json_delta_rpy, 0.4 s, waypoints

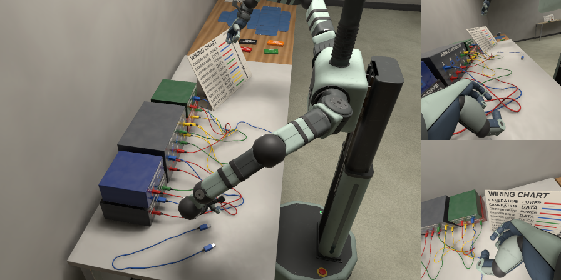R 481 -317 1157, -9 84 -53, 65 -35 -68, 14, tips 14 20 91, 14 58 91, 6 36 62, -8 34 55. L 399 402 892, -52 -27 -81, -47 89 1, 15, tips 14 -20 91, 14 -59 92, 5 -37 62, -8 -34 56. Base. Camera 239 1185 1867, 17 -74 -65, -98 -22 -1

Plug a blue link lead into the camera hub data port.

{"right": {"position": {"x": 0.2, "y": 1.8, "z": 0.3}, "rotation": {"roll": 0.2, "pitch": 0.0, "yaw": 0.0}, "thumb": {"thumb_x": 0.0, "thumb_y": -0.1, "thumb_z": 0.0}, "index": {"index_x": -0.4, "index_y": 0.7, "index_z": 0.0}, "middle": {"middle_x": 0.0, "middle_y": 0.0, "middle_z": 0.1}, "ring": {"ring_x": 0.0, "ring_y": -0.1, "ring_z": -0.1}}, "left": {"position": {"x": 0.4, "y": 1.7, "z": -1.0}, "rotation": {"roll": -0.1, "pitch": -0.2, "yaw": 0.4}, "thumb": {"thumb_x": -0.2, "thumb_y": -1.0, "thumb_z": -0.3}, "index": {"index_x": 0.0, "index_y": 0.9, "index_z": 0.0}, "middle": {"middle_x": 0.0, "middle_y": 0.1, "middle_z": 0.0}, "ring": {"ring_x": 0.0, "ring_y": 0.0, "ring_z": 0.1}}, "base": {"forward": 37.0, "left": 78.0, "turn_left": 0.0}}
